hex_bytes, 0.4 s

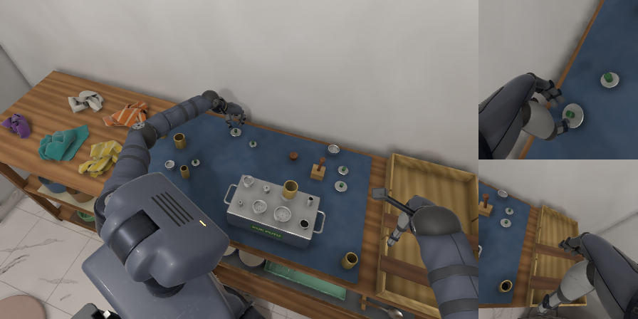R 392 670 290, 0 100 0, 65 0 76, 96, tips 15 -12 123, 21 106 124, 4 106 125, -13 107 122, -28 104 102. L -26 962 898, 0 100 0, -83 0 -56, 28, tips 15 -25 124, 24 -68 125, 6 -68 126, -10 -40 66, -22 -39 60. Base. Camera 1029, -1 81 59, 100 1 0

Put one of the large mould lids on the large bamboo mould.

8008008008008008000008008008008008008008008008008008008008008008008158018F0800800800C597FF7D68038008138008008347F08008007F4800800800800800800
